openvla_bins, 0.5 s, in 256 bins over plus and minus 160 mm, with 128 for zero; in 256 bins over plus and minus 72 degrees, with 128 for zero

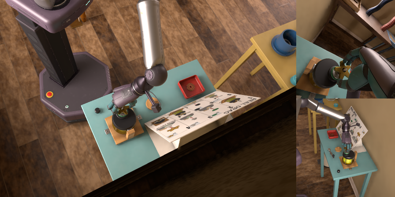R -100 38 949, -12 35 93, -94 26 -22, 46, tips 15 15 124, 23 75 125, 7 76 125, -10 43 56, -22 42 51. Base. Camera 1891, 12 -35 -93

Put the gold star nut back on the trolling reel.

127 131 136 125 135 147 81 128 128 128 128 128 128 128 128 128 128 128 128 128 128 128 128 128 128
